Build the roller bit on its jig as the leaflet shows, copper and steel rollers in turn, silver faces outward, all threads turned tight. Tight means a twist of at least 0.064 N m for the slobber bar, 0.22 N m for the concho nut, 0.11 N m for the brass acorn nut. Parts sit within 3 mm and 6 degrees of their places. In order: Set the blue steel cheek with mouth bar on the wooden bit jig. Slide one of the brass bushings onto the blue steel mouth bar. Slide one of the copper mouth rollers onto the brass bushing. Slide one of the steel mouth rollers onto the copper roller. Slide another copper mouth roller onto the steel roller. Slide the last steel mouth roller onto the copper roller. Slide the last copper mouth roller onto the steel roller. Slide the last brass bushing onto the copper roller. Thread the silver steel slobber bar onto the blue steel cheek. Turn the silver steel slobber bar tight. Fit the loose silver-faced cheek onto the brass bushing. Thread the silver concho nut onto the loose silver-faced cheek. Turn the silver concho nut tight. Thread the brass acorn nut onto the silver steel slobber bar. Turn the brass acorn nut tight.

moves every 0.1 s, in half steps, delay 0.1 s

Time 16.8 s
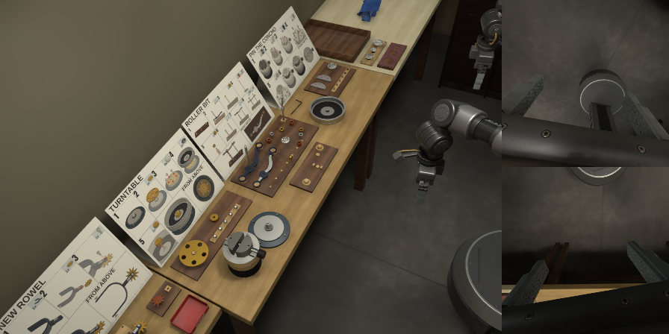C548 R674775579500600500469500405110e722666601 L600783465500600500531500595110e639699419

hold
R500494500 L500494500
R500482500e500484500 L500482500e500484500
R500466500e500466500 L500466500e500466500
R500450500e500452500 L500450500e500452500
R503442500e507448498 L501442499e503446500
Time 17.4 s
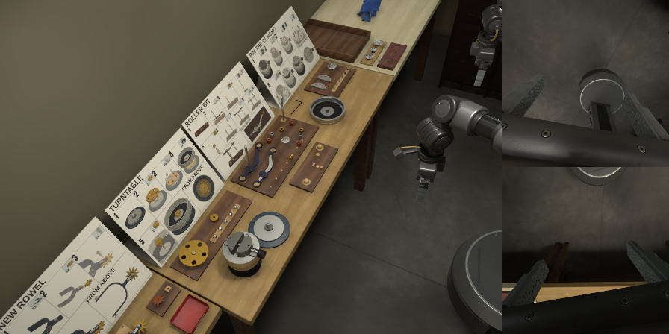C548 R674770579500600500469500405110e723663601 L600778465500600500531500595110e639696419

R501446499e506450500 L501446501e501450501
R500452500e501454501 L503452500e501454501
R500456500e499456501 L500456500e500456500
R499456501e500454500 L499454499e500454500
R500456500e499454499 L500456500e500456500
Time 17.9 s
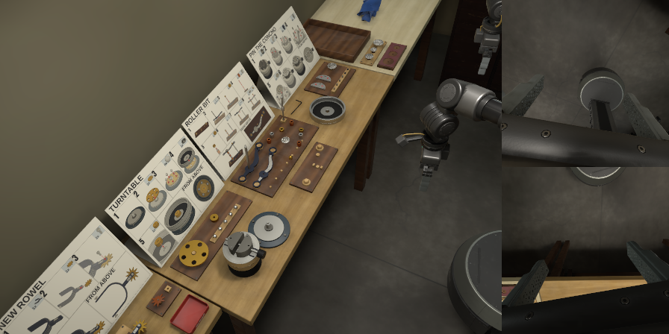C548 R674758579500600500469500405110e724651601 L600765465500600500531500595110e639684419

R500462500e494458500 L501464501e497460500
R501476499e490468502 L501476501e496470499
L500492500
hold
hold
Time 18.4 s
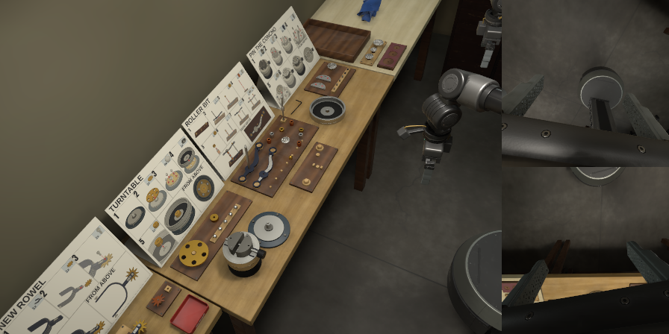C548 R674752578500600500469500405110e722643601 L600759465500600500531500595110e639676419

hold
hold
hold
B503500505
B507500513
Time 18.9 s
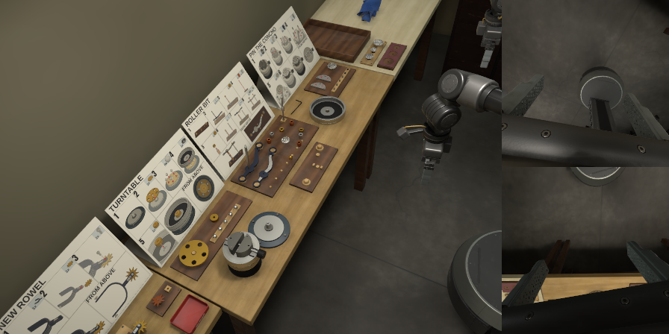C548 R674752578500600500469500405110e722643601 L600759465500600500531500595110e639676419

B512500522
L496502496 B516500531
B521501539
B525501548
R497500497 B529501554
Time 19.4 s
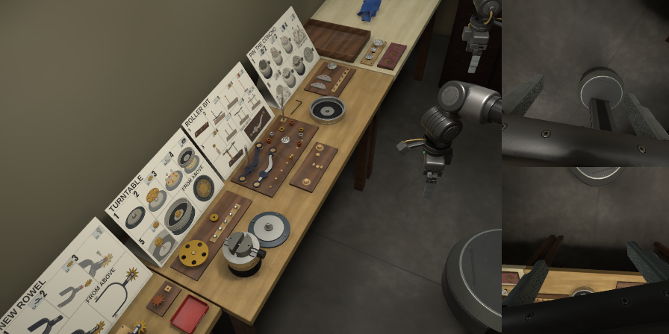C548 R659752572500600500479500402110e707643600 L597759452500600500521500598110e640676411

R497500497 B532502561
L499502499 B536502568
B539503573
L498502496 B541503576
R498500496 B543503580
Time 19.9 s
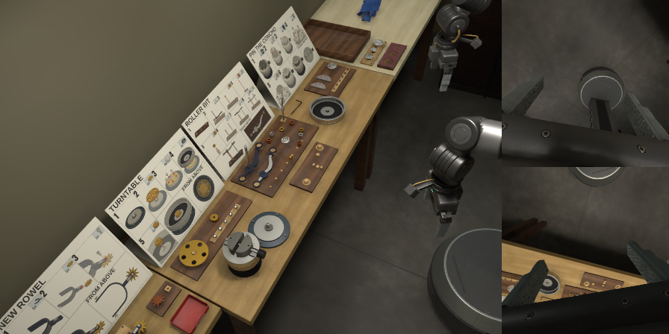C548 R626752551500600500502500400110e669643590 L594759419500600500497500600110e645676391

B545503582
L503500497 B546504585
B546504587
B547504587
B546504584
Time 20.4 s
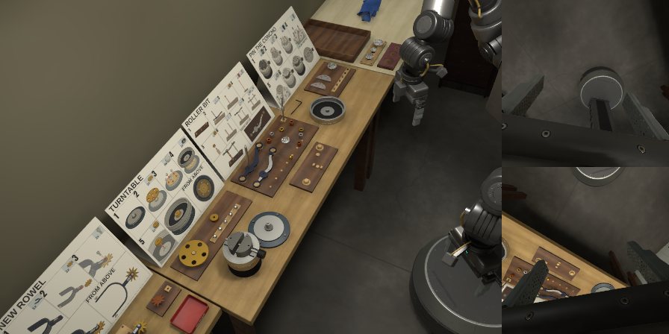C548 R593752513500600500532500405110e622643563 L603759378500600500467500594110e660676366

B545504583
B543504581
B541504576
B538503570
B537503566
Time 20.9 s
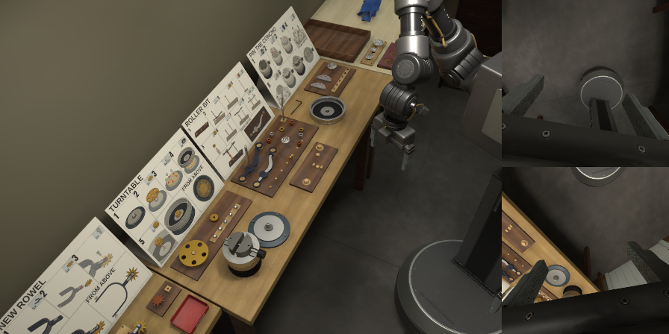C548 R573752468500600500559500419110e586643525 L622760342500600500441500581110e681676348

L500498503 B533503559
B529502554
B525502546
R502498504 L500498503 B521502539
B517501532
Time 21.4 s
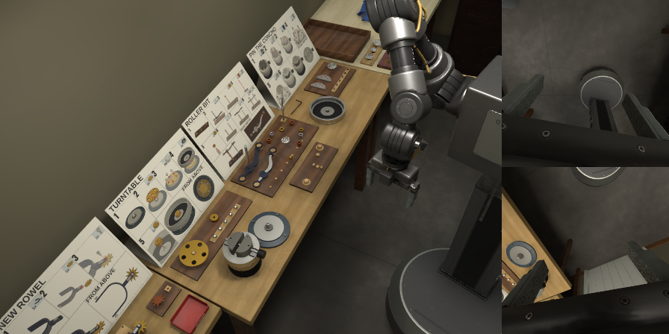C548 R568752434500600500575500433110e566643487 L642759321500600500425500566110e700676338

R500498506 B512501522
L499498504 B508501515
hold
R500500506 B503501498
B505501489
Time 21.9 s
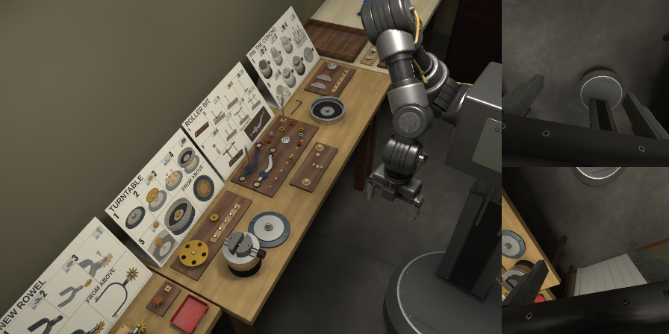C548 R567752427500600500577500436110e563643480 L645760317500600500423500563110e703676336

L499498501 B510501480
B515501470
L493502496 B520500460
R494502497 L491502497 B523500449
B527499440
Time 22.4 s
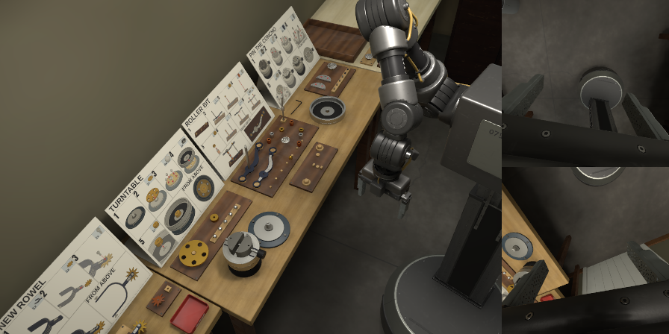C548 R559752431500600500572500430110e560643483 L628759314500600500428500570110e690676330

R497500506 B530499433
L497498503 B534498426
L496500502 B536497421
B539497414
B541496413
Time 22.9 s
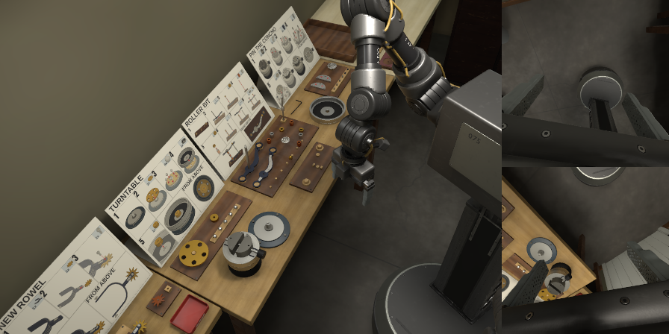C548 R539752448500600500551500414110e553643500 L575759318500600500448500586110e635676317

B543496410
R499500504 B544496409
B545495407
B545495408
B544495410
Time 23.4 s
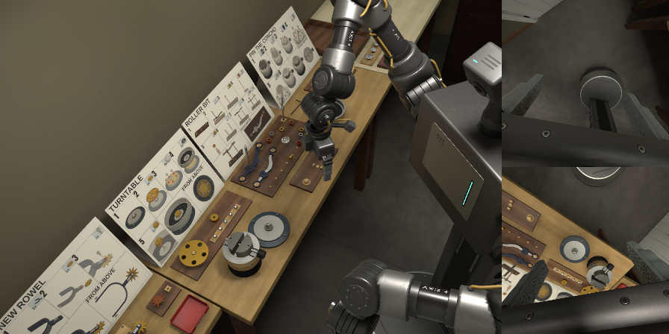C548 R522752473500600500525500403110e550643516 L520759337500600500475500597110e585676318

B544495413
B542495416
B541495421
B539496426
B538496431
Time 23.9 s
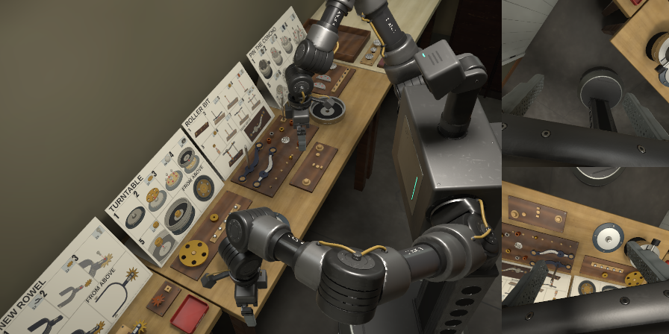C548 R513752504500600500494500400110e553643536 L470759375500600500505500600110e525676338

B534497437
B531497441
B527497449
R504498498 L504498498 B524497455
L504498498 B520498463
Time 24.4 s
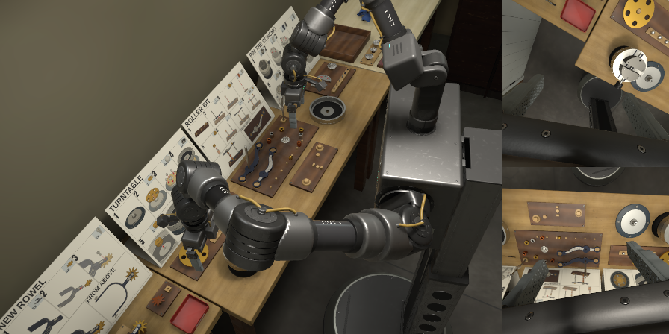C548 R512752527500600500472500404110e559643550 L441759411500600500527500596110e485676364

R500498497 B516498472
L503500494 B512498478
B507498486
L503498494 B503498494
R504498496
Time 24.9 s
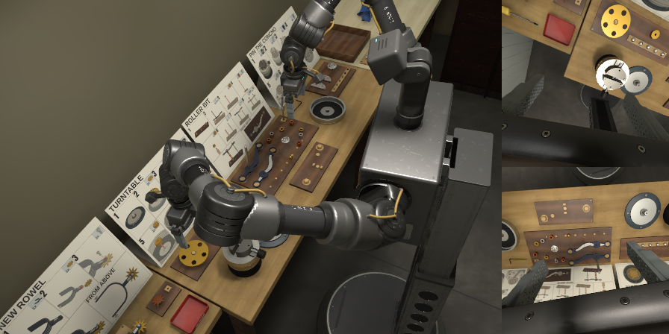C548 R511752535500600500465500406110e561643556 L432760426500600500535500594110e470676377

hold
R501500499
hold
hold
hold
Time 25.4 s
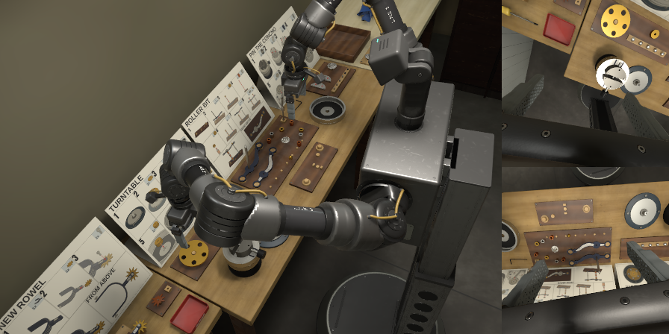C548 R512752535500600500464500407110e561643556 L433759426500600500535500594110e469676377

hold
L501500499
hold
hold
R503518517500530500500e493524540 B500500500
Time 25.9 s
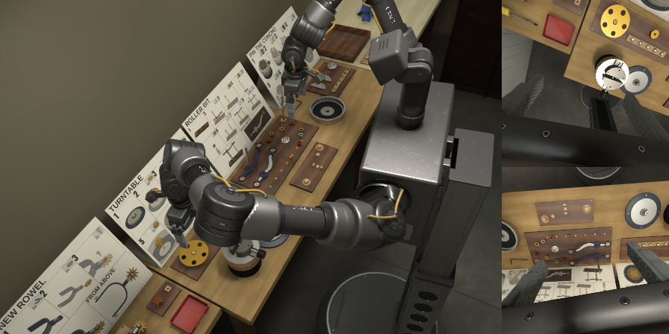C548 R512752535500600500464500407110e561643556 L433759426500600500535500594110e469676378

R508536535499562499500e486552583
R512554552496590496500e483588621
R512562560491604495500e490614638
R514566562486610492500e507640648
R513562556478610491500e528658646
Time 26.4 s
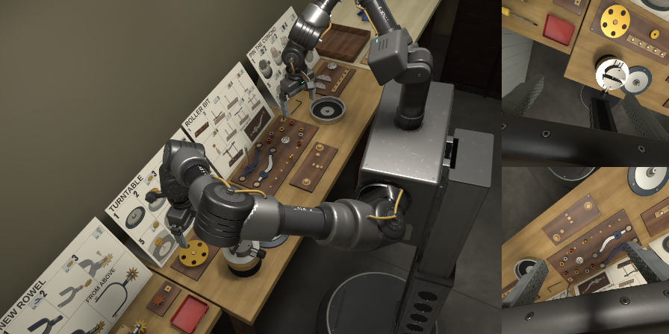C548 R514762545502600496416499445110e558658576 L432759426500600500535500594110e469676377

R513560550467608491500e562662633
R510558548460606496500
R506558549456604506500
R502556551458602516500
R501554552461602524500
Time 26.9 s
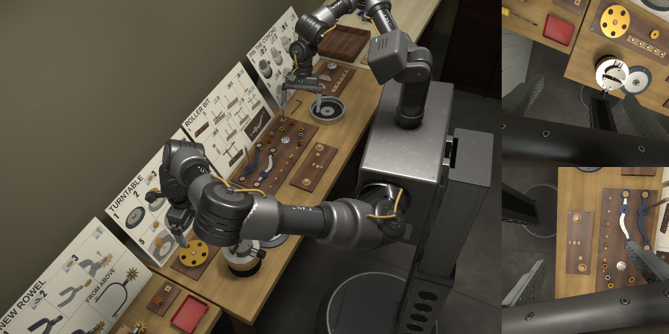C548 R516777558488594467406499533110e575694606 L432759426500600500535500594110e469676377

R498552555466602528500
R498546552471592528500
R496538545478578526500
R497520527488548519500
hold
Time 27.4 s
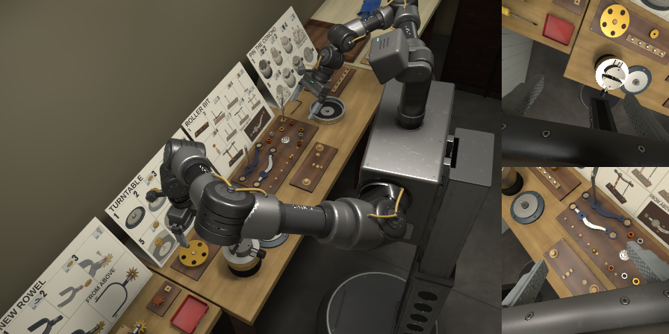C548 R516789571443577473458501591110e612720611 L433759426500600500535500594110e469676378

R496498499500502503500
R497500497
hold
hold
R481516494500496500460
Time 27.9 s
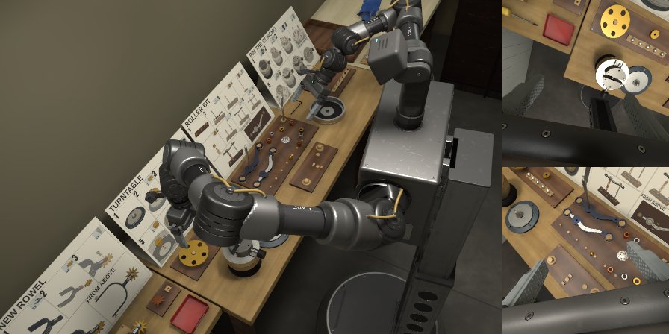C548 R515789571441577473459500591110e613721611 L432759426500600500535500594110e469676377

R460534487500494500460
R437554483500494500460e411504510
R426564480500494500460e398514507
R423568477500492500460
R423568477500492500468
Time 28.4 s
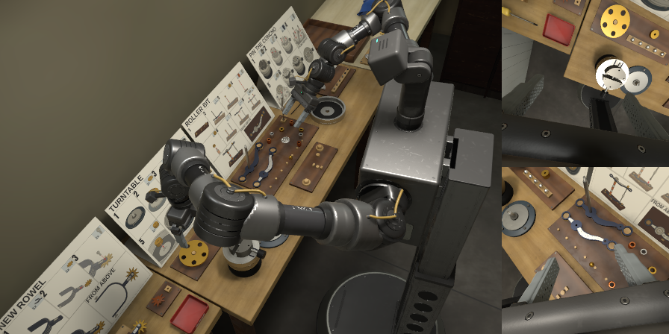C548 R503800568443577471455500589070e598721613 L432759426500600500535500594110e469676378

R424568476501492501500
R423568477501492501500
R421568476501492501500
R420568478500492500500
R420570478500492500500
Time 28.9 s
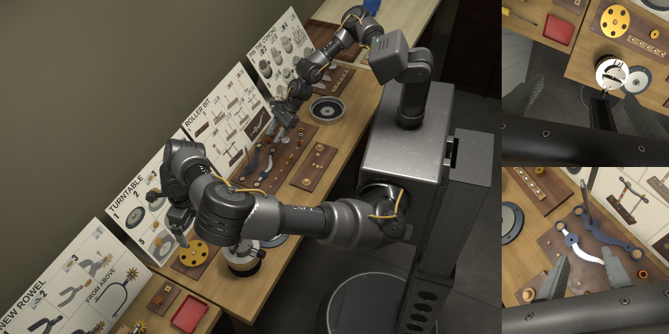C548 R484817562445577467448500586045e572728610 L433759426500600500535500594110e469676378

R424566479499494501500
R433558481500494503500
R448544485501494501500
R470526491
hold
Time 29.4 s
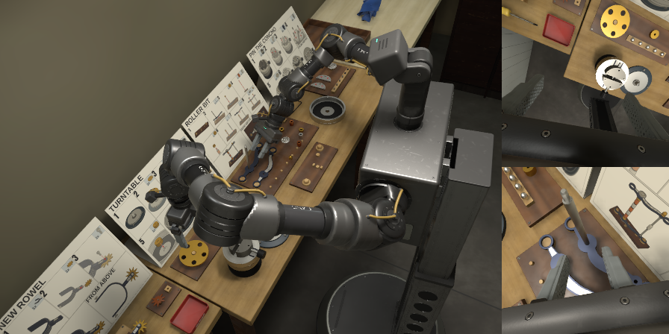C548 R468831557447577463443500582045e553738601 L432759426500600500535500594110e469676378

hold
R501498501
hold
hold
R488506492
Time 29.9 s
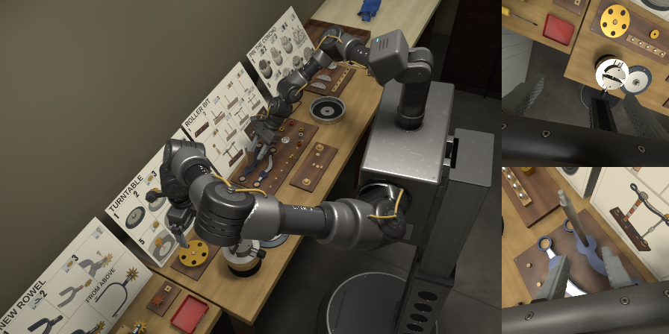C548 R468831557447577464443500582045e551739600 L433759426500600500535500594110e469676378

R477514484e472508483
R467522477e465514476
R464524475e461518472
R465524476e464520472
R472518480
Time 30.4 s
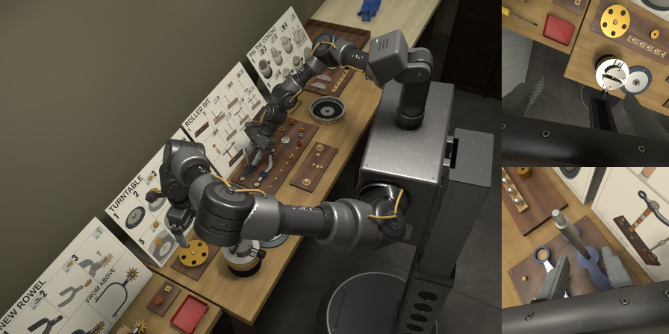C548 R461836553447577463443500582045e545742596 L432759426500600500535500594110e469676378

R485510489
hold
R500500500
R500500500500500500460
R499500499500500500460
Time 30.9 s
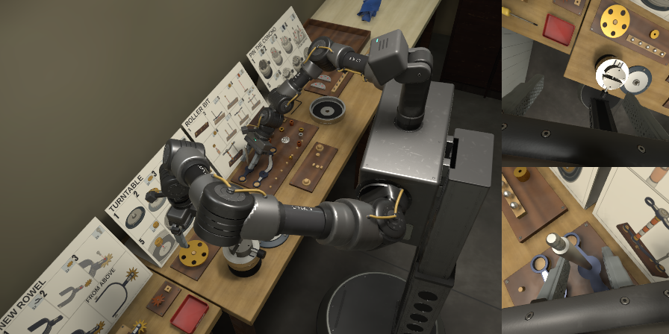C548 R458838551447577464443500582045e541744593 L433759426500600500535500594110e469676378

R499500499500500500460
R499500499500500500471
hold
hold
hold
hold
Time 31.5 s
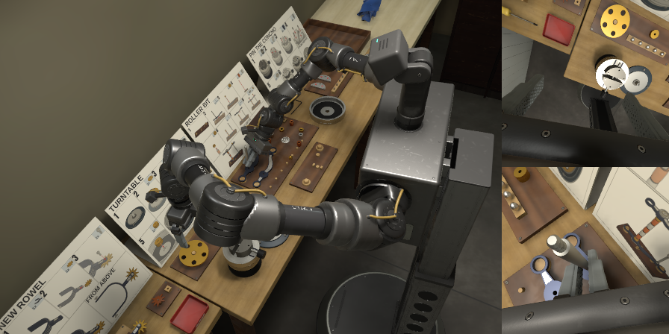C548 R458838550447577464443500582010e541744593 L433759426500600500535500594110e469676378

R501476501
R506454500
R523438496
R552444491
R583462487
R605484483
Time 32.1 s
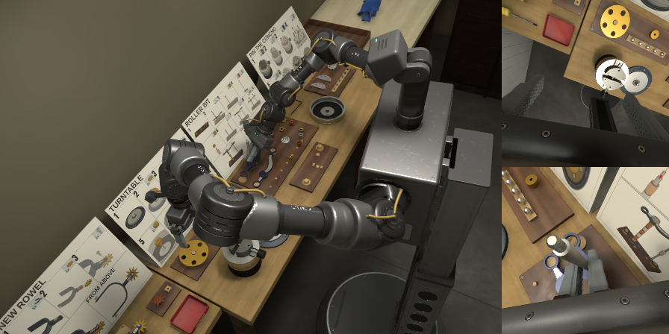C548 R462829550447577464443500582010e545738597 L432759426500600500535500594110e469676378

R614498483
R617500483e578500534
R615500481e575500528
R617502480e579502527
R617502480
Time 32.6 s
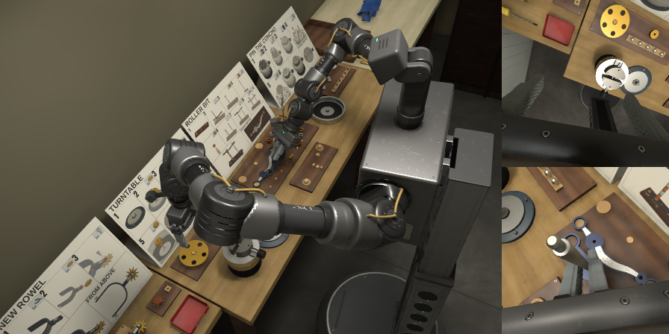C548 R489827546447577464443500582010e564737606 L432759426500600500535500594110e469676378

R615500481e597520519
R608502483
R601508485
R570522489
R537532493
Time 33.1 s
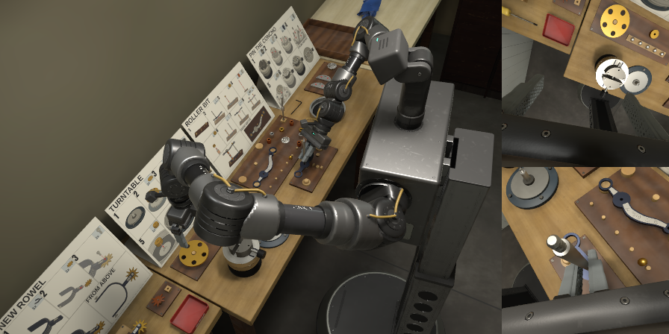C548 R516828542447577464443500582010e585740611 L433759426500600500535500594110e469676378

R511524497
hold
hold
hold
hold
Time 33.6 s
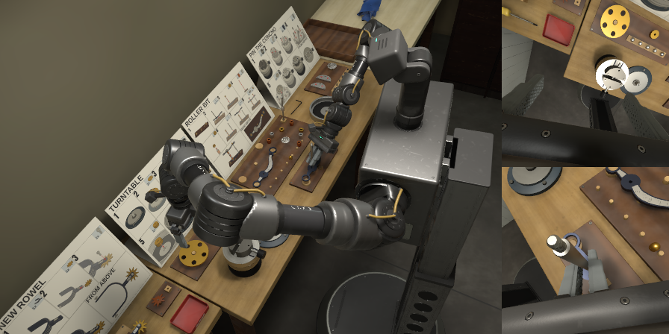C548 R521832541447577463443500582010e588743610 L432759426500600500535500594110e469676377

R500498500
R500500500
R499510499
R500520500
R500524500
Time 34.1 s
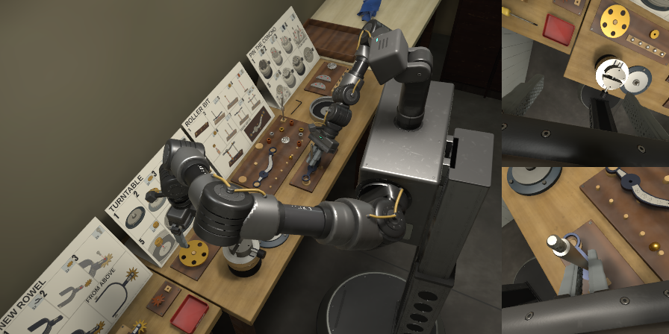C548 R521833541447577463443500582010e588744610 L432759426500600500535500594110e469676378

R503522500
R500514500
hold
hold
R500502500500502500524
hold
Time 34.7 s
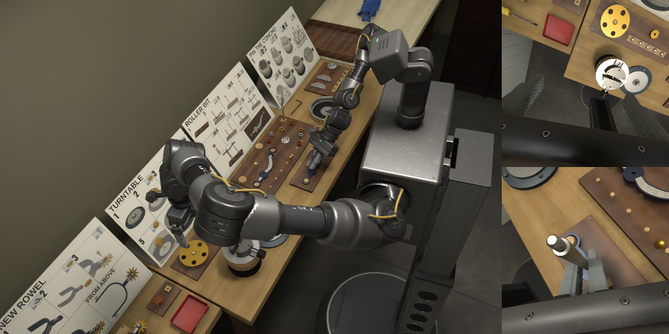C548 R521837541447577463443500582010e587746609 L433759426500600500535500594110e469676378

hold
hold
R500500500
hold
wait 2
R519492512
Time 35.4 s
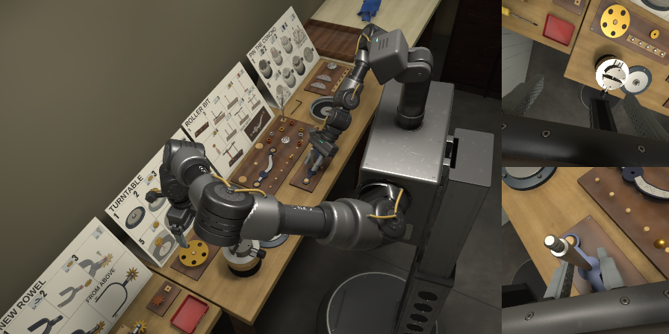C548 R521837541447577464444500583034e587747609 L433759426500600500535500594110e469676378

R534484528500498500500
R538480557500494500500
R524484580500488500500
R505494600500482500500e534456507
R487502605500478500500
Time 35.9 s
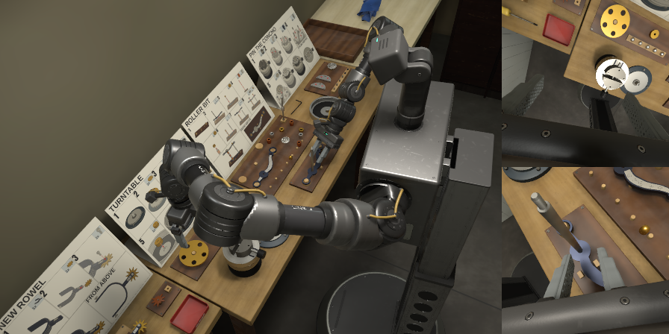C548 R527834551448577462441500581034e598740611 L433759426500600500535500594110e469676378

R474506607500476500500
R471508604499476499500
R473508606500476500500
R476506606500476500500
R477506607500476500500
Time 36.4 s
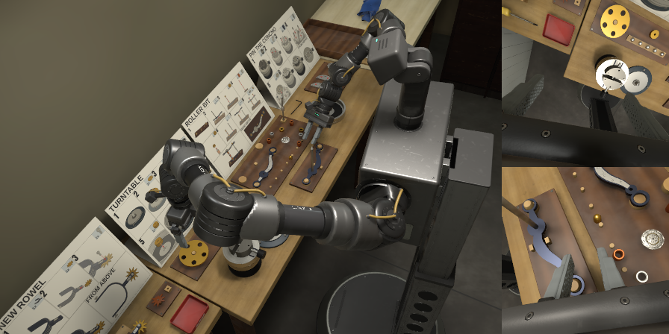C548 R522835577457576452426500567034e596735612 L432759426500600500535500594110e469676377

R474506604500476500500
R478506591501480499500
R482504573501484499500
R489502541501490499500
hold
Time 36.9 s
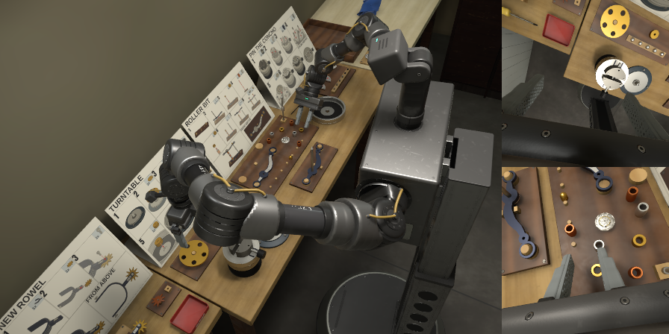C548 R516837600466576445415500553034e582737611 L432759426500600500535500594110e469676378

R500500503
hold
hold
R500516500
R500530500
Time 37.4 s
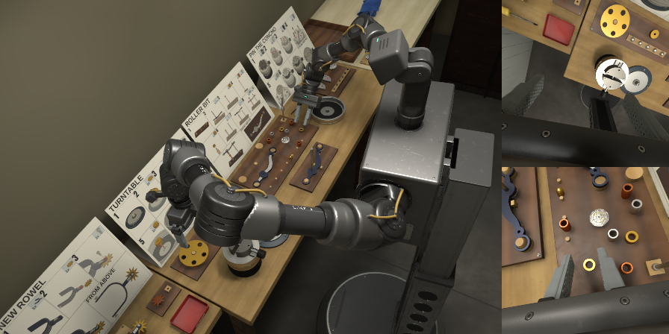C548 R516837602467577445414500551034e579737610 L433759426500600500535500594110e469676378

R501538499
R500538497501500501500
R501534499
R501528499
R500514500
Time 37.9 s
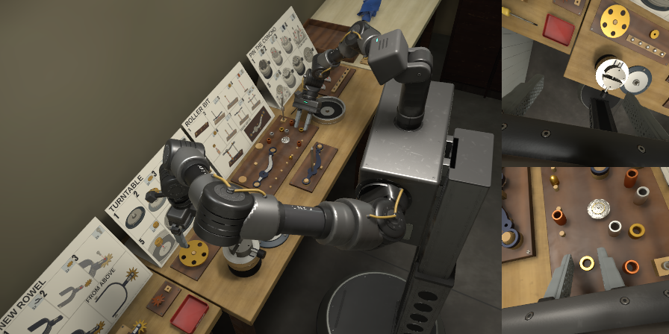C548 R516845602467577445414500551034e576743609 L432759426500600500535500594110e469676378

hold
hold
R500500500500500500466
hold
hold
hold
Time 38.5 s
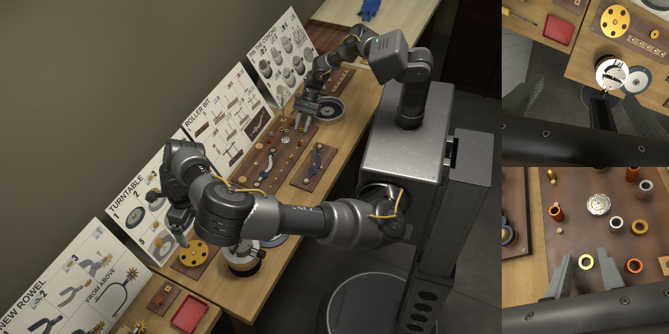C548 R516847602467577445414500551030e576745608 L433759426500600500535500594110e469676378

hold
hold
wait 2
R501474499
R503448491
R506430464500504500500
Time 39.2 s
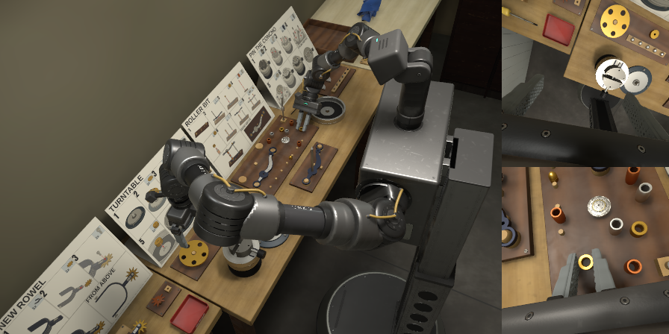C548 R516844602467577445414500551020e576744608 L432759426500600500535500594110e469676378

R513428430500506500500
R516430406500508500500
R517436399499508501500e565458509
R517440396497508500500e555470505
R517442393497508500500
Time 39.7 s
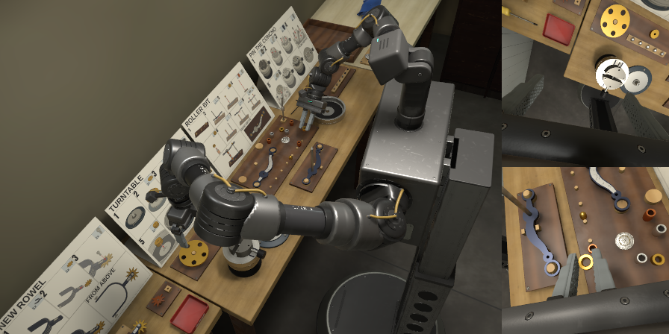C548 R519828584464577448417499556020e591732612 L433759426500600500535500594110e469676378

R519442395499508499500
R519442395500510500500
R517442396500510500500
R517444396499508501500
R516448406497506500500
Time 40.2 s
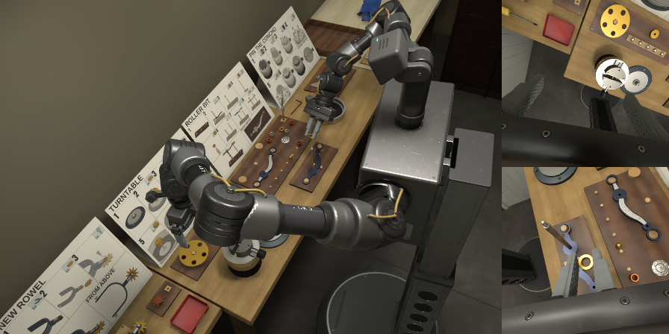C548 R523814558460577451422499563020e601728612 L433759426500600500535500594110e469676378

R513458425497506500500
R507474454
hold
R500498497500500500500
hold
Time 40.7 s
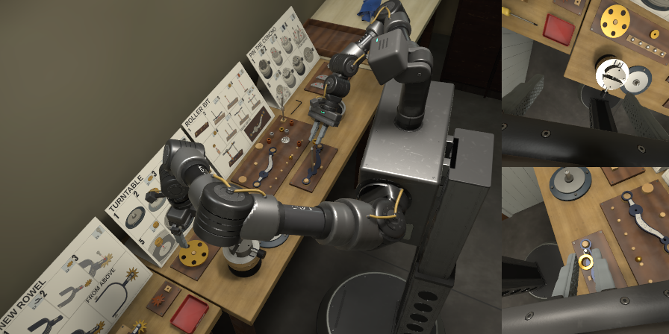C548 R526807545458576451424500565020e601727612 L432759426500600500535500594110e469676378

hold
hold
R494502492
R488504483
R484504479e463498501
R484504482
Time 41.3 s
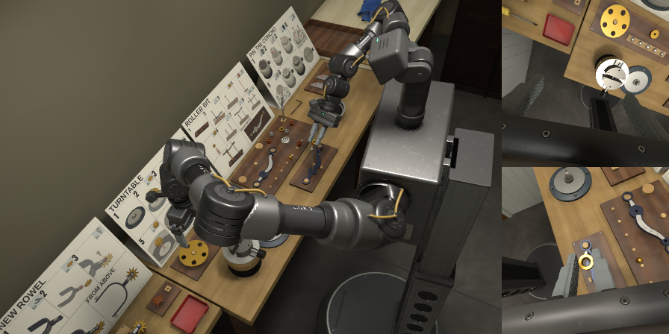C548 R525807544458577452424500565020e599728613 L433759426500600500535500594110e469676378

R490514490
R496526496
R500538500
R503546500
R501562501
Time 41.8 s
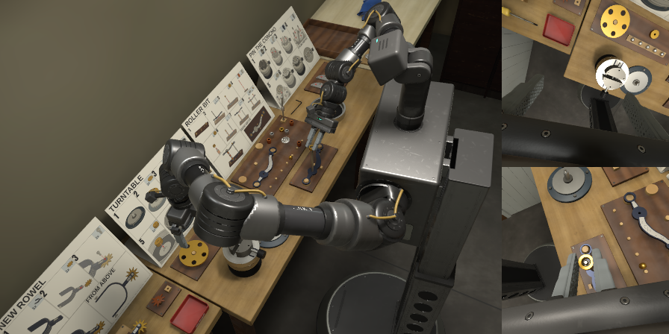C548 R522813541458577451424500565020e592730612 L433759426500600500535500594110e469676378

R500576500
R500586500
R500586500
R501582501
R501574501
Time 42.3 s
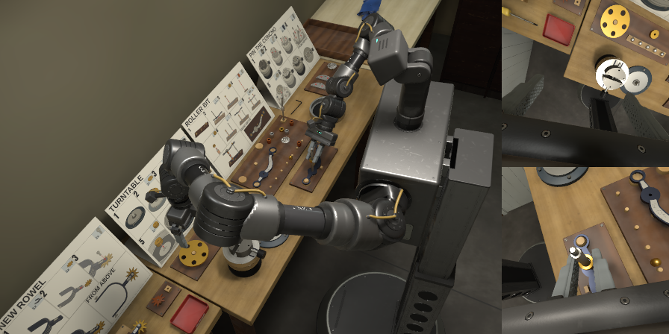C548 R522830541458577451424500565020e587739611 L432759426500600500535500594110e469676378

R503558500
R501538499
R500518500
hold
hold
